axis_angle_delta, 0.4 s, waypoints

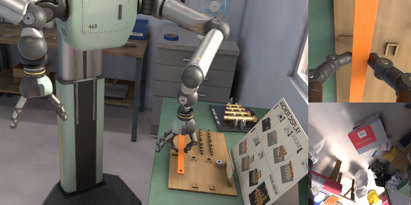R 381 -361 248, 0 0 -100, 0 100 0, 126, tips 0 -75 145, 23 74 147, 0 74 147, -23 74 147. L 513 138 52, -3 6 -100, 63 78 3, 16, tips 0 18 144, 23 -89 139, 0 -16 146, -23 -89 139. Camera 1330 -633 788, -72 54 -44, 57 82 8

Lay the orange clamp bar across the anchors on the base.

right position: 0.0 0.1 0.0
left position: -2.6 8.8 1.6; rotation: -0.66 -0.06 0.75 1.4; gripper: 0.2; thumb: 0.0 -1.2 -0.5; index: 0.0 0.9 0.4; middle: 0.0 2.0 -0.9; ring: 0.0 0.9 0.5
